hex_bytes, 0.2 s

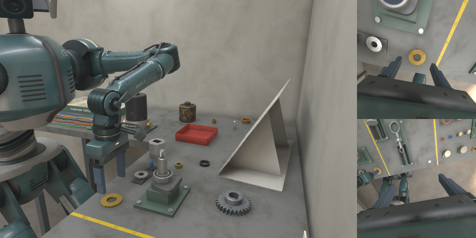R -299 58 268, 0 100 0, -38 0 -93, 110. L -175 342 573, -1 100 1, -37 1 -93, 74. Base. Camera 406, 0 29 96, 100 1 0

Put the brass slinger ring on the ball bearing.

8008008008008008000007BF8288E6800800800538800800800
